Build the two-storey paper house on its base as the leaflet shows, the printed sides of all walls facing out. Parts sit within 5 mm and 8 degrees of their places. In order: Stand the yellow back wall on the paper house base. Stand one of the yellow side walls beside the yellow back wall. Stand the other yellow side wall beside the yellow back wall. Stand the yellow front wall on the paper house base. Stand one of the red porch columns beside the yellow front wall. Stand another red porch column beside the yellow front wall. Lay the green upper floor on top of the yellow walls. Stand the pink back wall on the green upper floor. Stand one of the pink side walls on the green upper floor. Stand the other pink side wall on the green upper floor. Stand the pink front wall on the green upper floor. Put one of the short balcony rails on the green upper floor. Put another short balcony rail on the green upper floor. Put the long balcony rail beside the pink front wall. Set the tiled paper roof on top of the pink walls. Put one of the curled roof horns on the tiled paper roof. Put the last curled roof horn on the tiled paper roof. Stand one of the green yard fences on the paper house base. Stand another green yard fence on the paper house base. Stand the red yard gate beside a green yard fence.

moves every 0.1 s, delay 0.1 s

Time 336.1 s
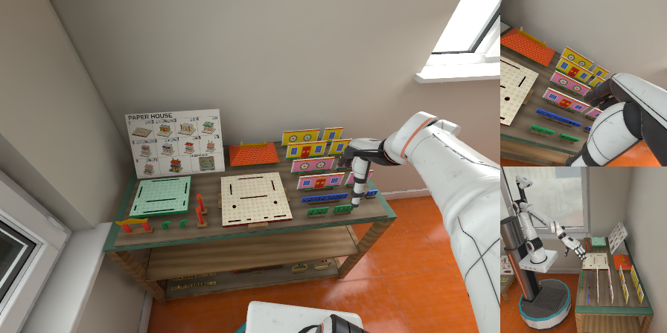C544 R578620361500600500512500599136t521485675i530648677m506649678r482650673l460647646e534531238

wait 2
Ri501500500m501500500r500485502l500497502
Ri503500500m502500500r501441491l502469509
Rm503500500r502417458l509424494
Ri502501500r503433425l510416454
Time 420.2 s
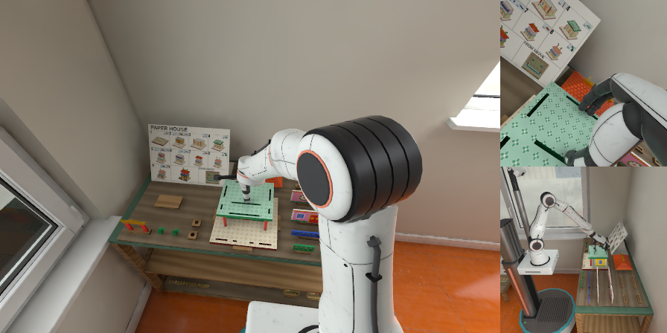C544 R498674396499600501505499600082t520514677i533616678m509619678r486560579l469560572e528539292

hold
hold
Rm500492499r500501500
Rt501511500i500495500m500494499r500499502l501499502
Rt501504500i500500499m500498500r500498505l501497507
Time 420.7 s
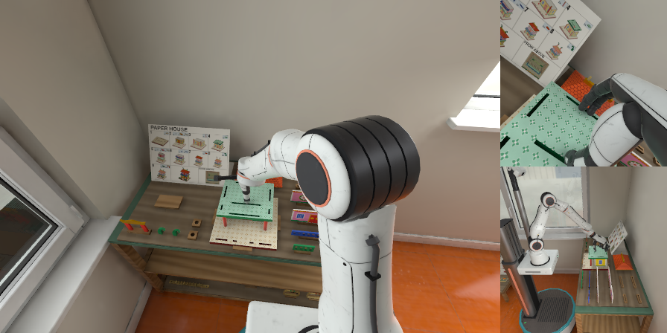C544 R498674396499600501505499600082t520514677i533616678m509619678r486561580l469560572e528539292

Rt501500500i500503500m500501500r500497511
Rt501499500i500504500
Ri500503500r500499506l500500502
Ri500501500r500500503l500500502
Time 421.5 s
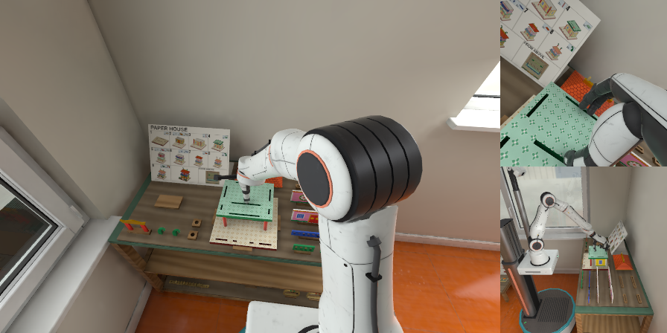C544 R498673396499600501505499600085t521513677i534620678m509620678r486557594l469557582e528539292

R501489499l500499502
R501487499
hold
R501498499
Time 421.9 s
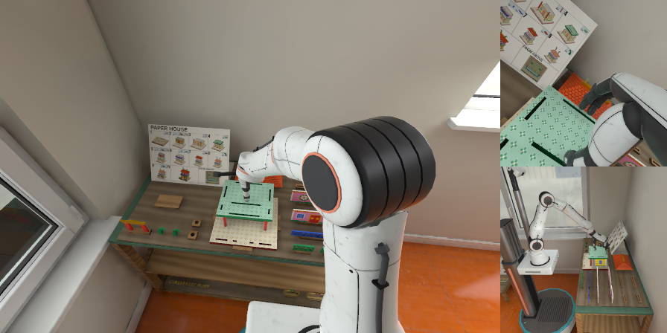C544 R498669396499600502505499600085t521513677i534620678m509620678r486557594l469556584e529537289

hold
hold
R500492499t500503500i500497500m500496500
R503485499t500509500i500491500m500491500
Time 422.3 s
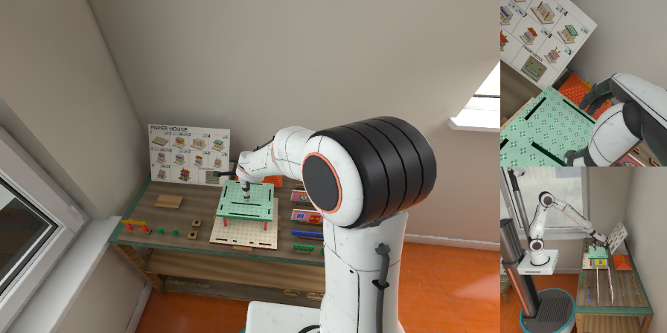C544 R498669396499600501505499600085t521513677i534620678m509620678r486557594l469556584e529537289

R517484501500502496500t500512500i500488500m500488500
R534490503499503492500t500511500i500488500m500488500
R546497506498503490500t500510500i500488500m500488500
R552504507498502488500t500509500i500488500m500488500
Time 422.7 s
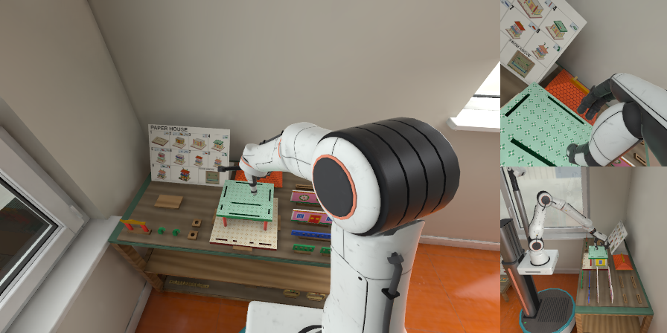C544 R509664397507600500508499600058t522526677i534606678m509605678r486557594l469556584e531536286

R555510508497501487500t500509500i500489500m500494500
R554514510497500487500t500510500i500494500m500494500
R554518511497499487500t500501499i500498499m500497499l501500500
R552518510497499488500t500505499i500496499m500494499r500500497l501500498
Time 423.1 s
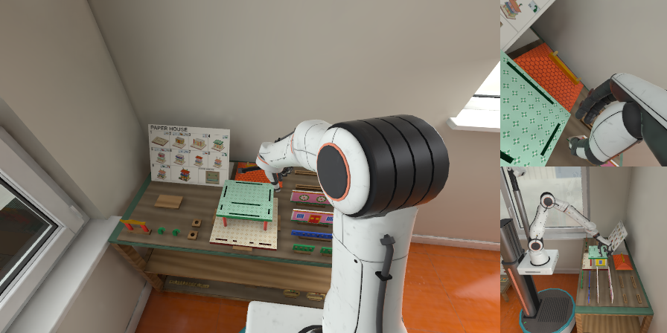C544 R533669401525597495509503600035t522538677i534594678m509595678r486557594l469556584e534538292

R554516508497501488500t500499500i501500500m500499500r499500500l501500500
R554512506498502488500t500505500i500498500m500498500r500500499l501500500
R554511504498503488500t500500501i500501500m500502500r500500501l500500502
R551511502499504488500t500502500i499499500m500499500l500500501
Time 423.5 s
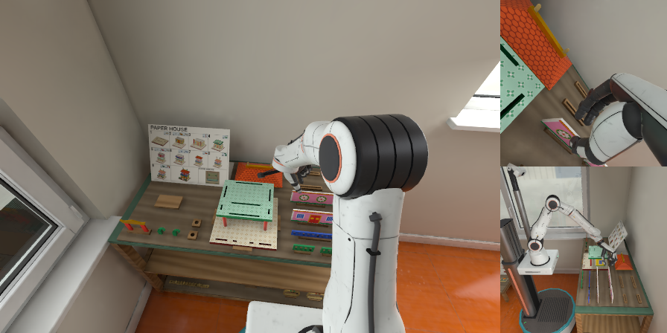C544 R558676404541591489512507599030t522540676i534592678m509592678r486557593l470556584e538543301

R540512501499502490500t499500500i500501500m500501500
R529511500499501493500
R515506500
hold
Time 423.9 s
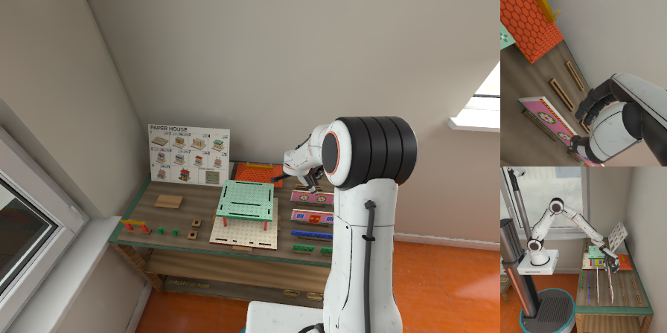C544 R574681404550585485516508598031t521540676i534593678m509593678r486557594l470556585e541547307

hold
hold
R501504497500499499500t500503500i500499500m500498500
R501511496t500505500i500497500m500496500
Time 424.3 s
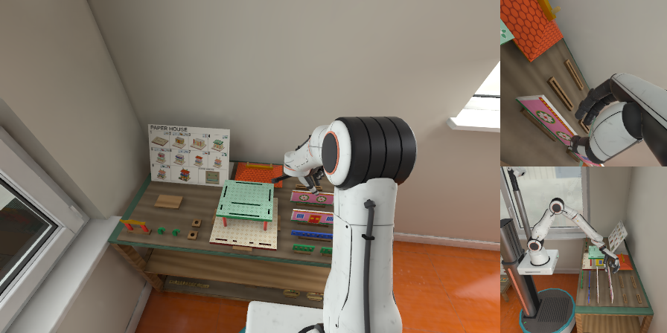C544 R574681405551585486516507598031t521540676i534593678m509593678r486557594l470556585e541547308

R501517497501500499500i500497500m500496500
R501519498t500504500i500496500m500496500
R500515499t500504500i500496500m500496500
R500510499500500500500t500504500i500496500m500496500
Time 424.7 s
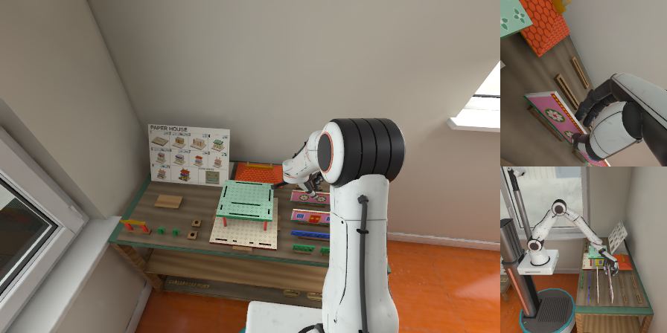C544 R574688403552584486516507599021t521546676i534588678m509587678r486557594l470556585e541550311

Rt500504500i500496500m500496500
Rt500504500i500496500m500496500
Rt500504500i500496500m500495500
Rt500504500i500496500m500495500
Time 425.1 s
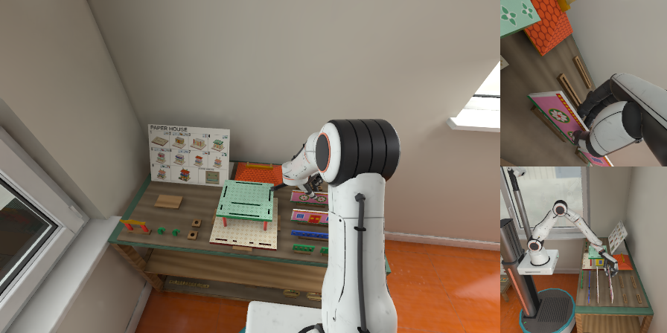C544 R574690404552584486516507599010t521551677i534583678m509582678r486557594l470556585e541552313

Rt500504500i500496500m500495500
Rt500504500i500496500m500495500
Rt500499500i500496500m500501500
Ri500498500
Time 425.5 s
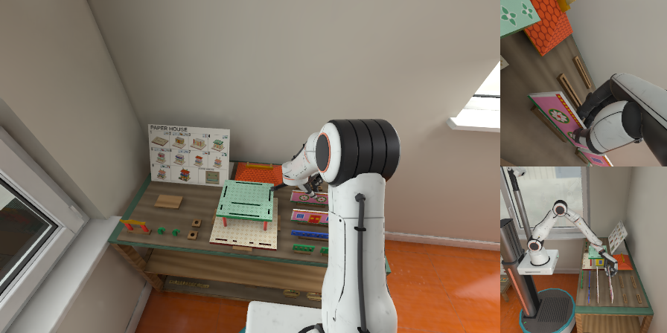C544 R574690404552584486516507599003t521553677i534579678m509578679r486557594l470556585e541552313

R501500499t501509497i499498499m500496498r500500499l500500499
Rt501517495i498496498m500491497r500500496l501500496
Rt502521493i498493497m499490496l501501496
Ri498492497r500500496l501501496
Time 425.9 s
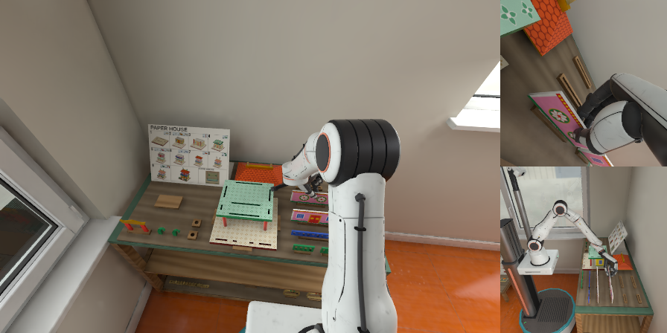C544 R574690404552584486516507599001t521555676i533578678m509577678r486557591l470556582e541552313

R500498499r500500496l501501496
R500492499t502518494r500501496
R500483499500501500500r500501496l500501497
R496470499501509501500m500490495r500501496l500501497
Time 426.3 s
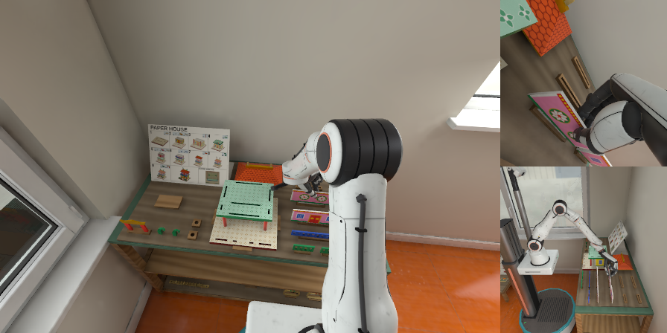C544 R574688404552584486516507599001t521555676i533578678m509577678r486557586l470557577e541551312

R492461500501518501500
R487459499500525501500r499501497l500501497
R483462497500530502500
R481466496500533502500r499502498l500501498
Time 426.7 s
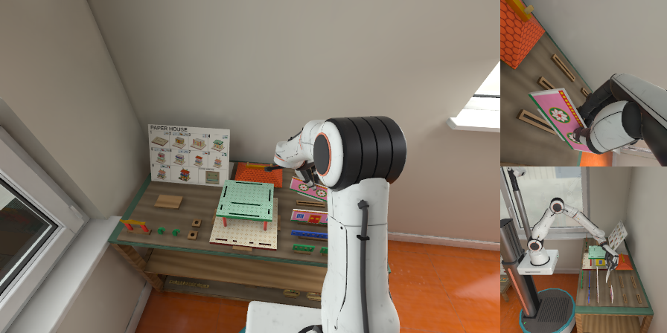C544 R570672403544586473544505590001t522556676i533578678m510577678r486558582l469559574e538547308

R482470495500533501500
R481472494500534502500
R479473492500534502500r500502499
R477477489500534502500
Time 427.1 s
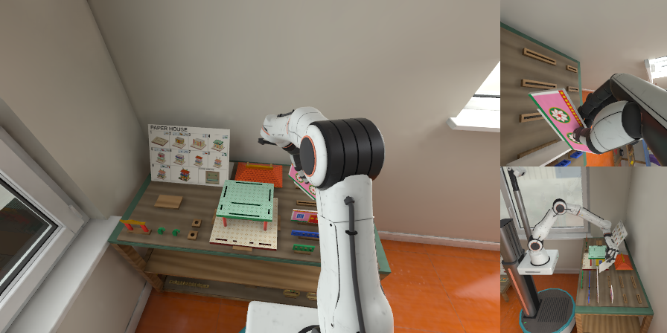C544 R561659400523588459581506558001t522556676i533578678m510577678r485560580l469559573e534551311

R476480488500534503500
R475483486500535503500
R474486485500536504500
R471490485500537504500
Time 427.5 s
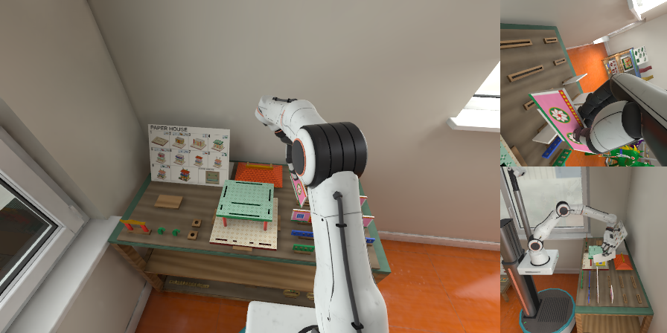C544 R548651395496590456599509510001t522556676i533578678m510577678r486561580l469559572e533556317

R470492486501537504500
R469496489500536504500
R468497491500537504500
R468499497499537503500
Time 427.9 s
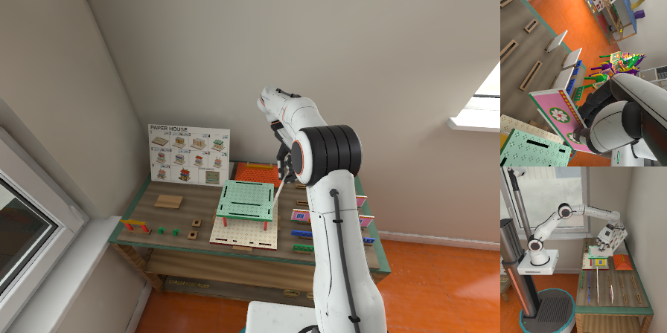C544 R533648391470590469589514456001t522556676i533578678m510577678r486561580l469559572e533559320

R468499502498536503500
R469500507497535504500
R471501510497534504500
R472502514497534505500
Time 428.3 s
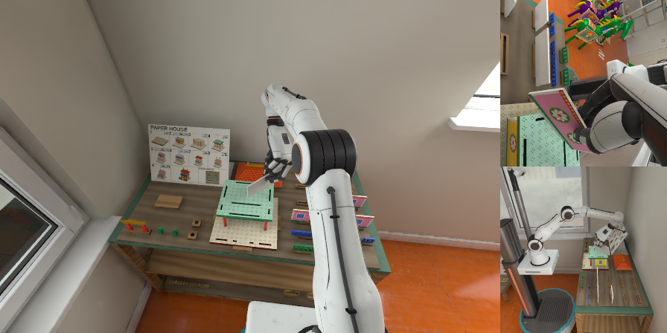C544 R518648394455589488553515417001t522556676i533578678m510577678r486561580l469559572e535564324

R473503517497533505500
R475505521496531505500
R478508522496529505500
R482509520497525505500
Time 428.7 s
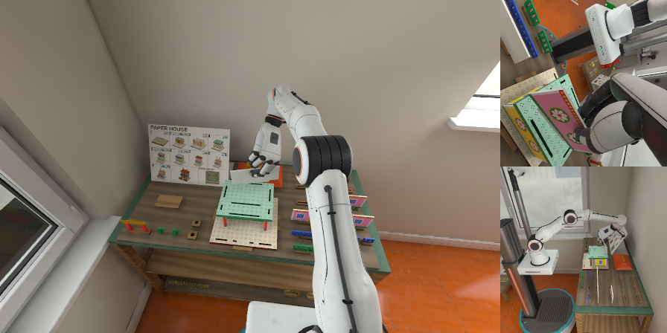C544 R505650403450586505508511401001t522556676i533578678m510577678r486561580l469559572e537571329

R488507516498519504500
R495503509500510503500
R500501502501503502500t501517494i499492497m498489495
hold
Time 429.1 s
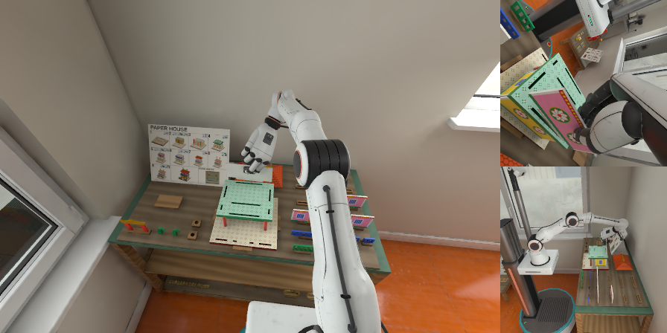C544 R500653409449585514485507401001t522556676i533578678m510577678r486561580l469559572e538576332

R501499499
hold
R501502500499498501500
R502505500498495501500
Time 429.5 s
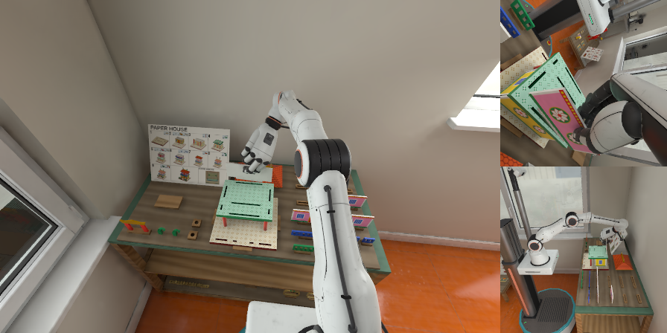C544 R500653409448584514485507401001t521556676i534578678m508577678r486561580l469559572e539575332

R502506500498495501500
R501504500498496501500
hold
R500501499
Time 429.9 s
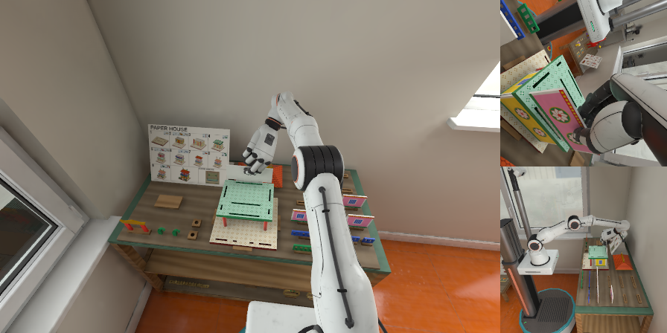C544 R501655410446584508492504400001t521556676i534578678m508577678r486561580l469559572e538582335

R500499499500499500500
hold
R501499499500500500500
R501500498
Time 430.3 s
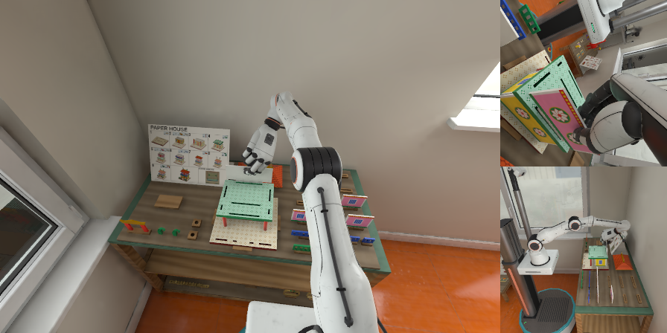C544 R501656410446584507493504400001t521556676i534578678m508577678r486561580l469559572e538584336

R501501498
R501503498499500500500
R501504498
R500505498
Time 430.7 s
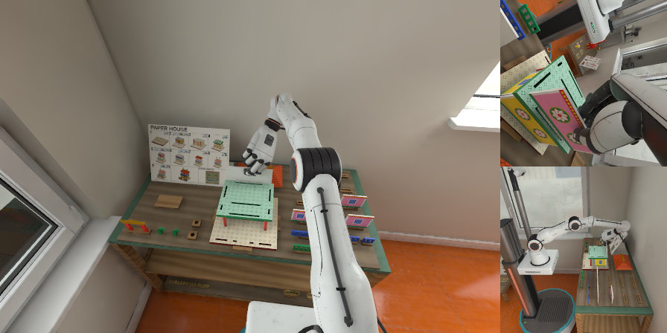C544 R501657409446584506493502400001t521556676i534578678m508577678r486561580l469559572e538585336

R500504498
R501504498
R501504499
R501503499
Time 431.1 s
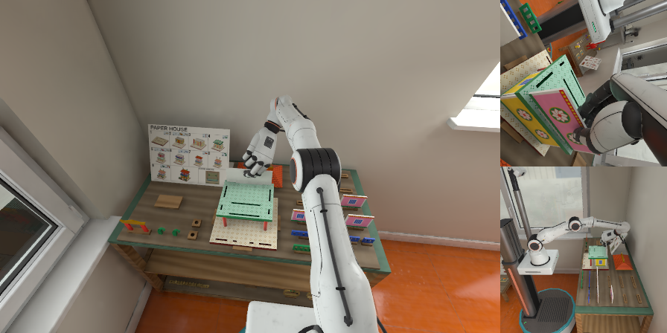C544 R500659409446584506493502400001t521556676i534578678m508577678r486561580l469559572e538585336

R501502499
hold
hold
R501499498t500510497i499495499m500493497
Rt500502500i500499500m500499500
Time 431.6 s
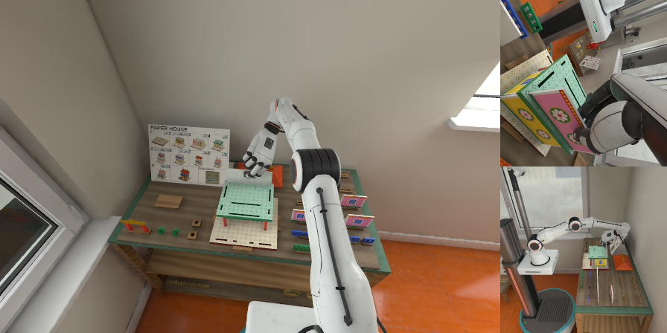C544 R500660409446584506493502400001t521556676i534578678m508577678r486561580l469559572e538586337

Rt500499500i500501500m500501500
Rt500499500i500502500m500502500
R500499499t500499499i500502499m500502499
Rt500498500i500503500m500502500
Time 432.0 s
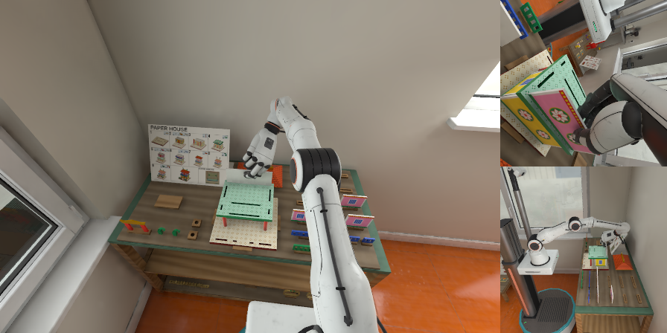C544 R501660409446584506493502400004t521553677i534580678m509578678r486561580l469559572e538585337

Rt500495500i500504500m500505500r500498503l501498503
Rt500496500r500496505l500499505
Rr500498509l501496506
R501497498t500496500i500503500m500504500r500500506l501498507
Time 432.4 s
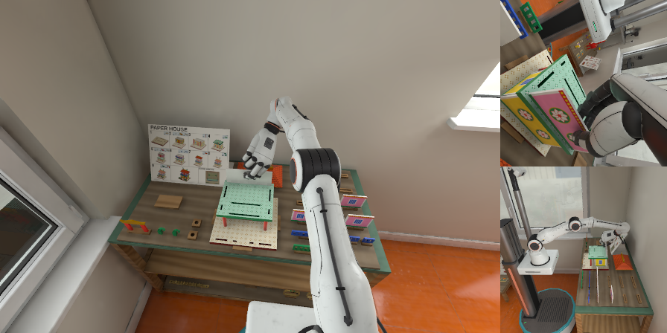C544 R500660409446584506493502400013t521549677i534584678m509583678r486558583l469558575e538585337

R501493498t500491500i500509500m500509500r500500503l500500504
R501486499r500500503l500501504
R501478499r500500503
R508476496501495499500r500500503
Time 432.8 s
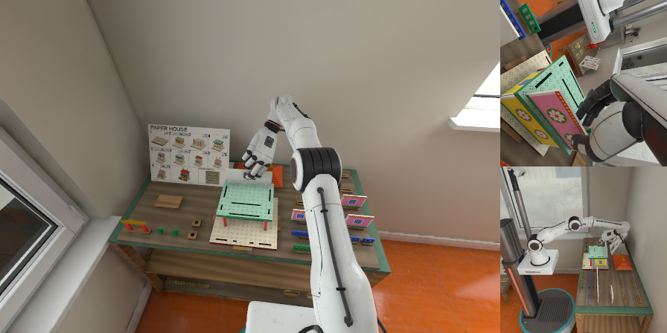C544 R500657409446584506492502400029t521541676i534592678m509592678r486558590l469556582e538584336

R519480489503487496500r500499502l501499501
R529487485505480494500r500499502l501499501
R534491483506476493500
R538495481507473493500
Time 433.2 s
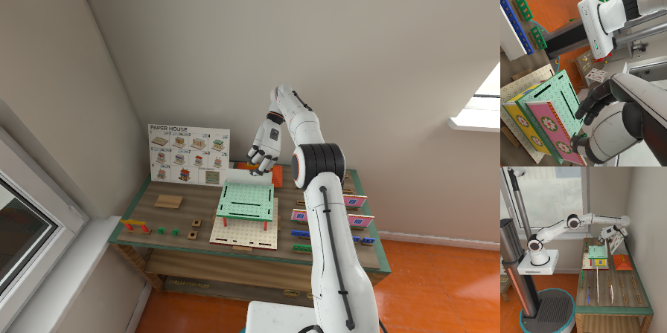C544 R508649406450586502510508401032t521540676i534593678m509593678r486557593l470555584e538579334

R540496481508472493500
R540495482508472494500
R540495484507472495500
R541495486508471496500
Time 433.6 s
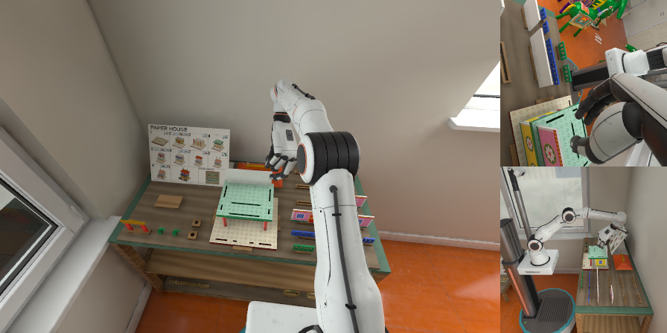C544 R525647398457590495549518415032t521540676i534593678m509593678r486557594l470555585e538565325

R541495487508471497500
R540494489508471497500
R540494492508471498500
R541494494507470499500
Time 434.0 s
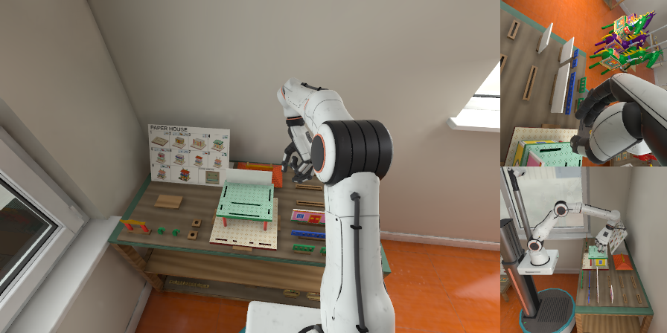C544 R543645393464593489581525446032t521540676i534593678m509593678r486557594l470555585e540551313

R541494495507470500500
R541494497507470500500
R541494498507470500500
R542496498507469501500
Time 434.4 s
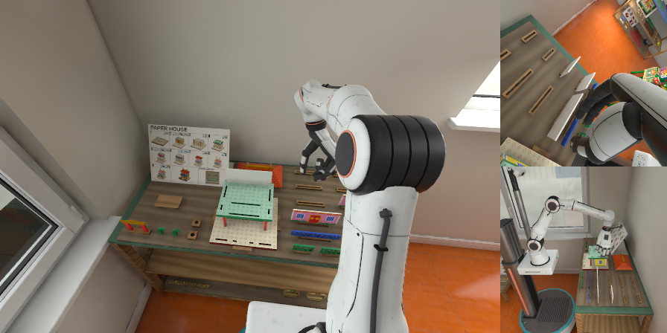C544 R561643391468593483595530490032t521540676i534593678m509593678r486557594l470555585e544542301

R541497497507470501500
R540500497507470501500
R539502497508470502500
R537506495508472503500
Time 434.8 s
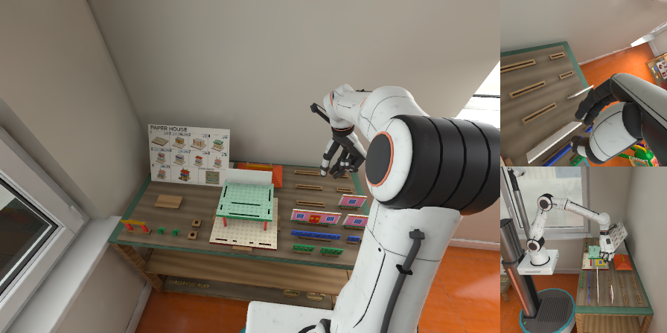C544 R579642390475594478587532537032t521540676i534593678m509593678r486557594l470555585e549538291

R536510492509474503500
R533515490510477504500
R530519488510480504500
R526521487509483504500
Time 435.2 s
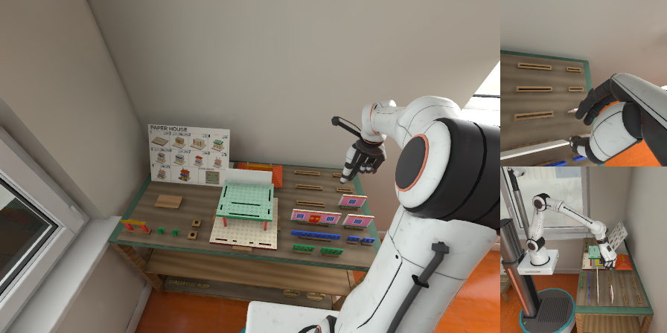C544 R594647388478595479562531572032t521540676i534593678m509593678r486557594l470555585e555536286

R524523485509484504500
R521523485509486504500
R519526485509488504500
R517527486509490504500
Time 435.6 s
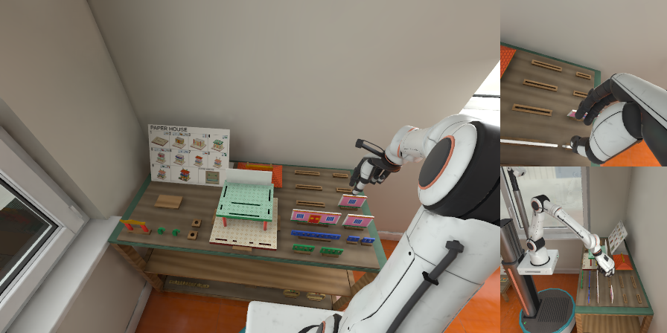C544 R605656383476596485539524589032t521540676i534593678m509593678r486557594l470555585e562537285

R517528485509490503500
R516530485510490502500
R514531486510490502500
R512530487510491501500
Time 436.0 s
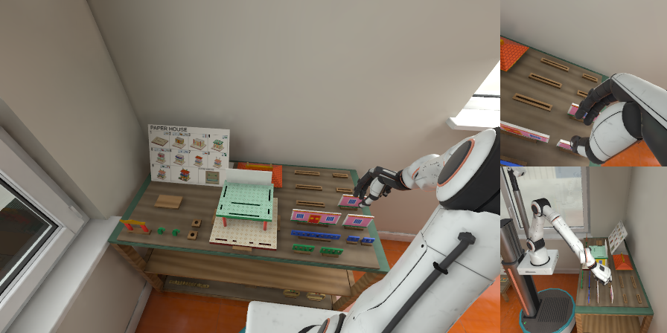C544 R612669377474596493523513596032t521540676i534593678m509593678r486557594l470555585e571541287

R510527488509493500500
R506518492507496500500
hold
R500501499501500500500
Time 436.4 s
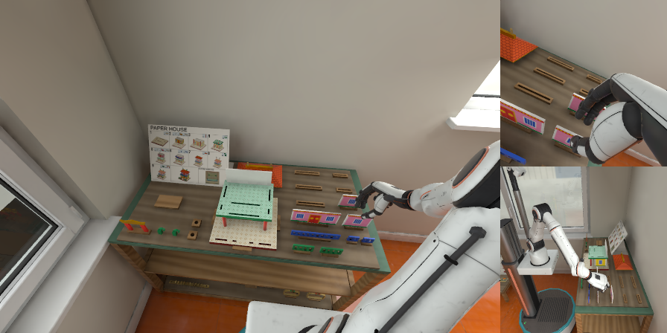C544 R616680373474597502511501599032t521540676i534593678m509593678r486557594l470555585e580546289

R499499499
hold
hold
R499500499
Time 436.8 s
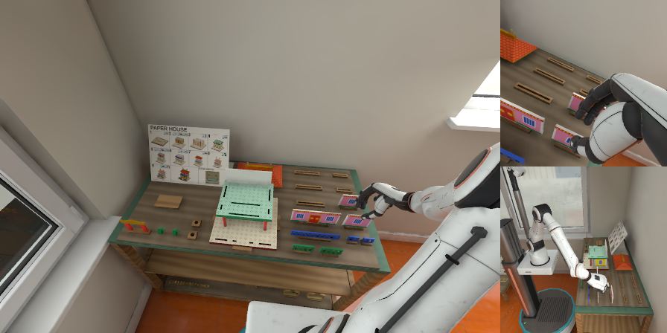C544 R616680373474596503511500599032t521540676i534593678m509593678r486557594l470555585e580546289

R498500499
hold
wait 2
R500503497500500499500t501505500i500495500m500494500
R501508495
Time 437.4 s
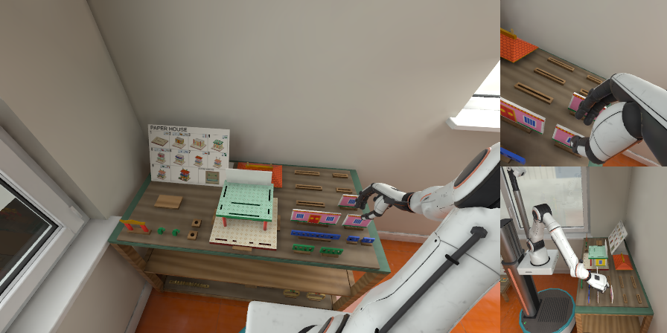C544 R616681373474596503511500599032t521540676i534593678m509593678r486557594l470555585e580546289

R501515496t500504500i500495500m500494500
R501519498t500504500i500495500m500494500
R500516499i500495500m500494500
R499510499t500504500i500495500m500494499
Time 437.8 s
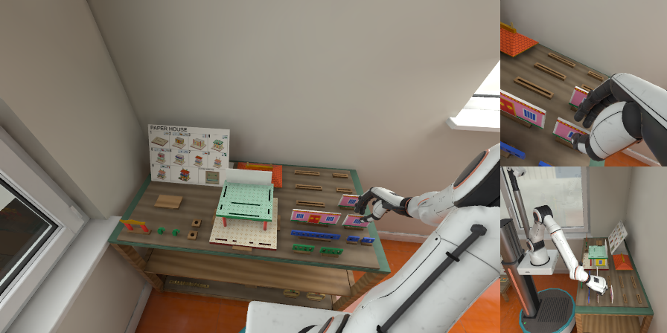C544 R617687372474597503511500599019t521545676i534587678m509585678r486557594l470555585e583549291

R499504499501500499500t500504500i500495500m500494499
Rt500504500i500495500m500495500
Rt500504500i500495500m500496500
Rt500504500i500494500m500496500
